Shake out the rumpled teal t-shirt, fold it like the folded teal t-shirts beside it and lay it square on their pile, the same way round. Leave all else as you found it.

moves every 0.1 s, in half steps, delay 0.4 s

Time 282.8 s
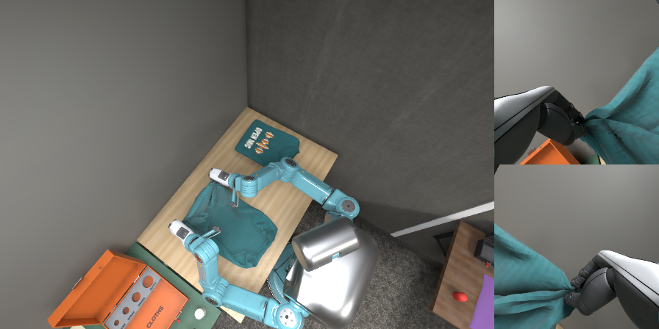C565 R460747351463590523424457548000t515528624i520543623m504544624e543758366 L428747299464591523577542452000t516465624i522450626m504453626e465778241

R523442485e518442497 L523442487500500502500e494446498
R525442485e514450493 L523442485e489438475
R523444485500498500500e516448491 L521444483e488432461
R523444485e517448489 L521442483502500500500e492434460
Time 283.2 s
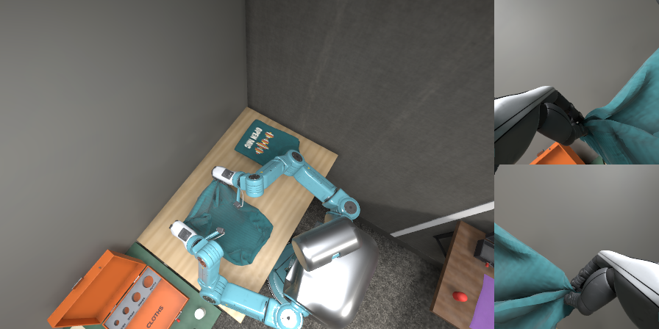C565 R465735348463590523424456548000t515528624i520543623m504544624e546744368 L432735296464590524577543453000t516465624i522450626m504453626e463769243

R525444487502500502500e517452487 L523444485e499436470
R523442485e521448485 L523444487502502502500e503438474
R523444485e519450483 L523444485e505438474
R523444485e519454481 L523444485e509440478
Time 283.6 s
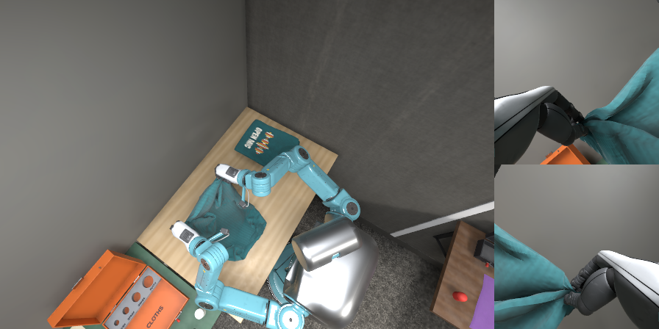C565 R470723345462590523424455547000t515528624i520543623m504544624e550732367 L437723293463590523576544453000t516465624i522450626m504453626e462755239

R519448487e523454481 L519448489e513448487
R516454491500500502500e525456483 L514454491e512456493
R514456493e523460483 L512456491502500502500e512460495
R512458493e517468481 L514458491e514462495
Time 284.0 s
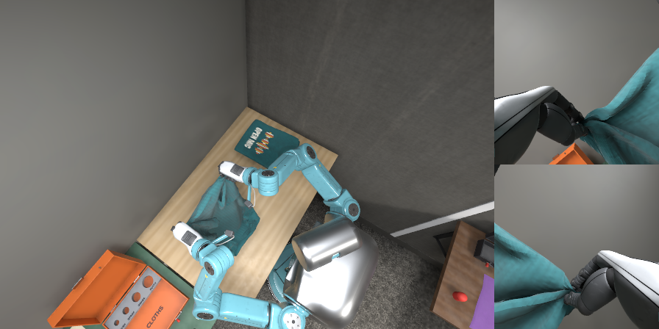C565 R475711342461589524425454547000t515528624i520543623m504544624e554721364 L442711290462589524576545453000t516465624i522450626m504453626e462742233

R512458491 L514458493e516458493
R512458491502500500500 L512458493e519454487
R514456493502500502500 L512456491e519458483
R514456491 L513456489502500502500e521456481
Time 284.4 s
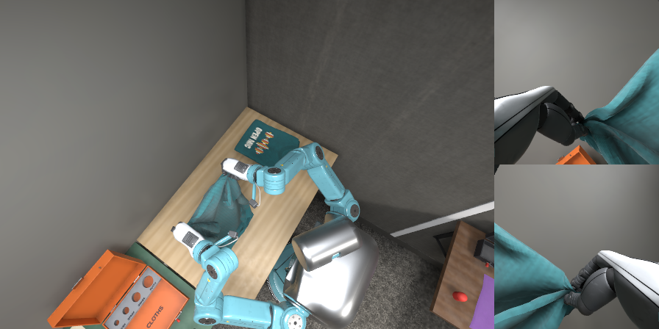C565 R478701340461589524425454547000t515528624i520543623m504544624e558712360 L445701288462589525575546453000t516465624i522450626m504453626e465732231

R514458493 L512458491e523456481
R514458493 L512458491e525458483
R514456491 L514456493e527458487
R512460491 L514460493e527462489
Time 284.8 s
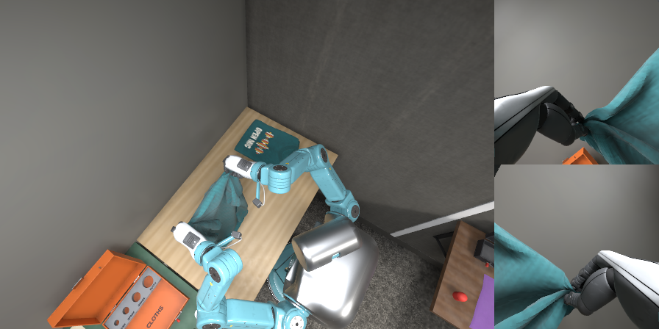C565 R481692338460588525425453547000t515528624i520543623m504544624e560707355 L448692286461589525575546453000t516465624i522450626m504453626e469723228

R508476494 L508476494e516478493
R502492500 L500492498
hold
hold
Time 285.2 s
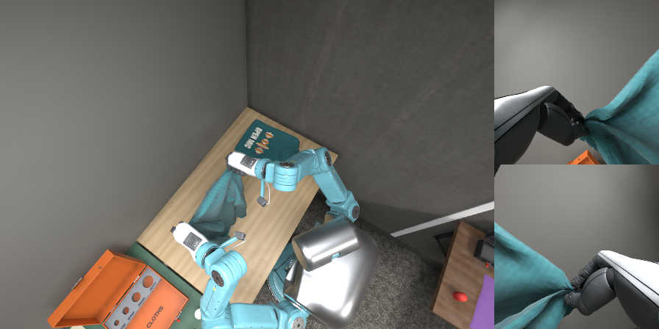C565 R485682336460588525425453547000t515528624i520543623m504544624e562701348 L451681284461588525575547453000t516465624i522450626m504453626e475712224

hold
hold
L500500500
hold
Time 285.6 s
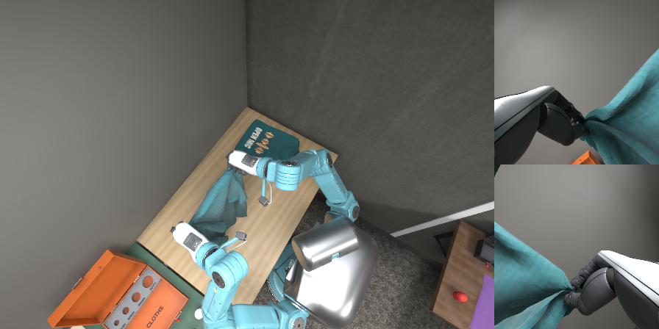C565 R485681336460588525425453547000t515528624i520543623m504544624e562700347 L451681284461588525575547453000t516465624i522450626m504453626e476711224

hold
hold
hold
hold
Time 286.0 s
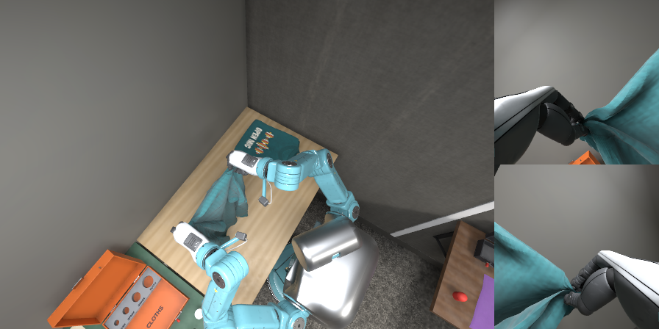C565 R485681336460588525425453547000t515528624i520543623m504544624e562700347 L451681284461588526575547453000t516465624i522450626m504453626e476711224

hold
hold
hold
hold
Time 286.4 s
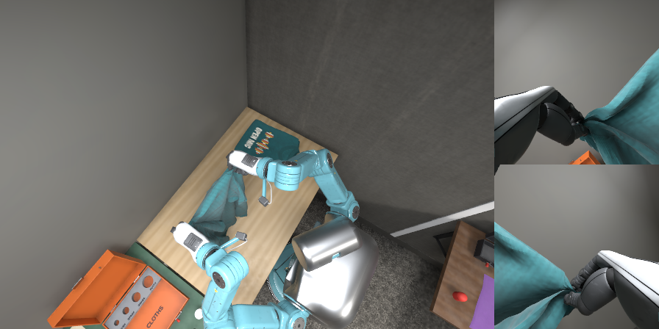C565 R485681336460588525425453547000t515528624i521543623m504544624e562700347 L452681284461588526575547453000t516465624i522450626m504453626e476711224

hold
hold
hold
hold
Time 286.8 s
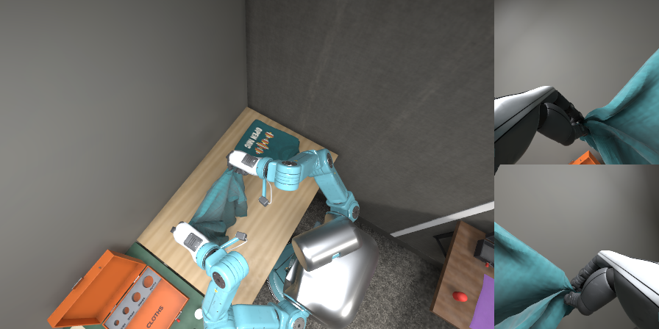C565 R485681336460588525425453547000t515528623i521543623m504544624e562700347 L452680284461588526575547453000t516465624i522450626m504453626e476711224

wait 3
R500500500 L500500500
hold
Re500496506 Le496498496
R498500500e502492510 Le494496492
R500500500e503490512 L500500500e494494490
Re503490514 Le492496490
Re503488514 Le492494490
R500502500e505486516 L500502500e493492488
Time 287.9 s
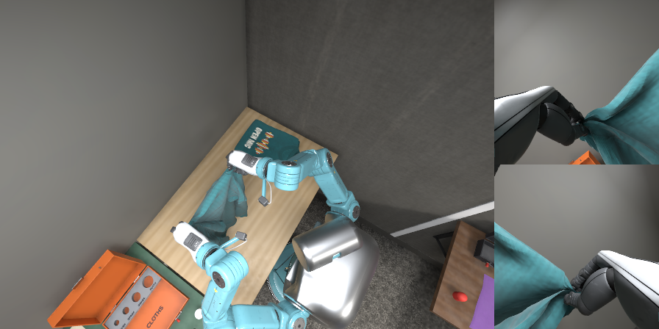C565 R485681336460588525425453547000t515528623i521543623m504544624e563699348 L451680284461588526575547453000t516465624i522450626m504453626e476710223

Re505484516 Le493492486
Re505482516 Le493490486
Re507480516 Le493488484
Re507480516 Le493488484
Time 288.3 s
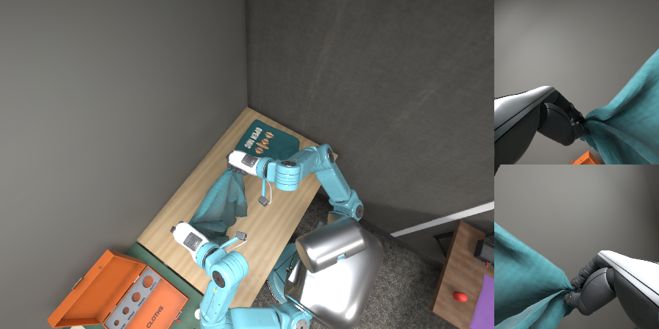C565 R485681336460588525425453547000t515528623i521543623m504544624e563698350 L451681284461588526575547453000t516465624i522450626m504453626e475709222

Re507480516 Le495488484
Re507480514 Le495486484
Re505480514 Le497486484
Re505478514 Le497486484
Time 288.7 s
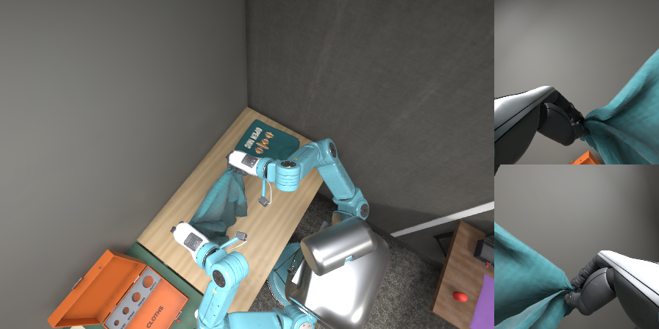C565 R485681336460588525425453547000t515528623i521543623m504544624e565693355 L452681284461588526575547453000t516465624i522450626m504453626e473706218

Re507476514 Le497484482
Re507476512 Le497484480
Re507478512 Le499484482
Re506478510 Le499484484
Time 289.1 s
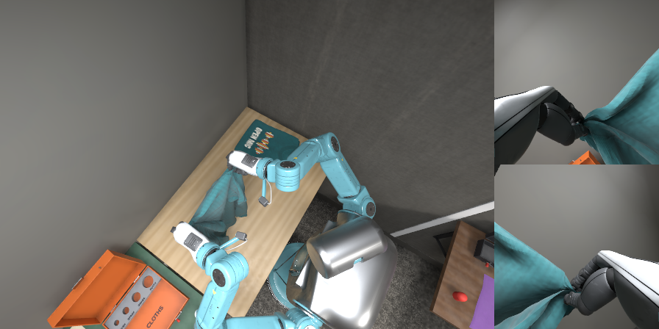C565 R485681336460588525425453547000t515528623i521543623m504544624e566689357 L452681284461588526575547453000t516465624i522450626m504453626e472704215

Re506478510 Le499484484
Re506476510 Le501482482
Re506476510 Li495530482e501482482
Re506474508 Le501480482
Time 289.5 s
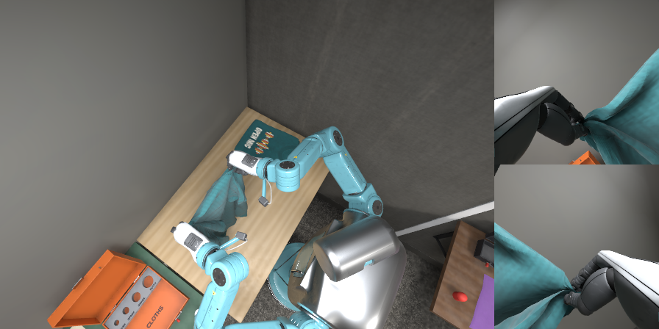C565 R485681336460588525425453547000t515528623i521543623m504544624e568683360 L451681284461588525575547453000t516465624i522450626m504453626e471700210

R500500500e506476508 L500498500e501482484
R500498500e504482506 Le501484488
Re504484504 Le500488490
Re504486504 Le500490490
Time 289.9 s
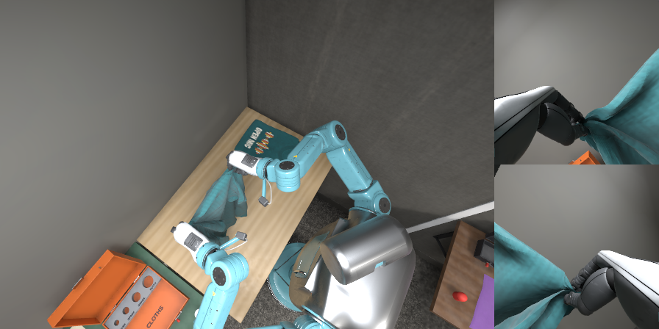C565 R485681336460588525425453547000t515528623i521543623m504544624e569679362 L452681284461588526575547453000t516465624i522450626m504453626e471697207

Re502488502 Le500490492
Re502490502 L500498498e500490494
R502498500 Le500496494
L500498500
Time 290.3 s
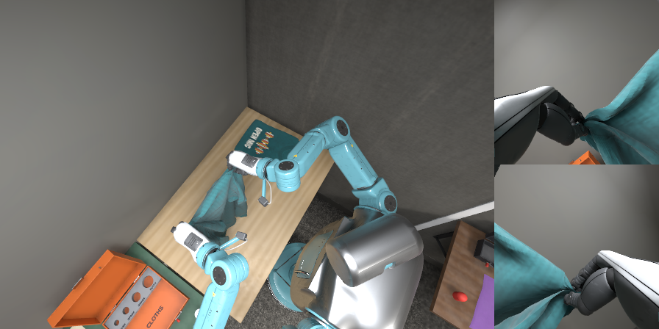C565 R485681336460588525425453547000t515528623i521543623m504544624e569675363 L452681284461588526575547453000t516465624i522450626m504453626e472694204

hold
R500498500
hold
hold
